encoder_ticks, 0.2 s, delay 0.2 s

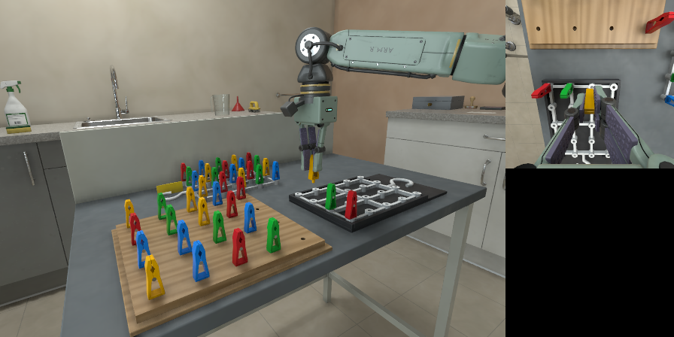R joints 48 107 -79 95 -71 100 -62, 728 17 119, -1 0 -100, 92 39 -1, 12. Torso joints 546. Camera 146 228 281, 96 -11 -27, -13 -99 -4
2599,3267,1154,3133,1239,3181,1337,12,546

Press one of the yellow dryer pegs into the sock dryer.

2604,3234,1118,3157,1197,3142,1338,7,546
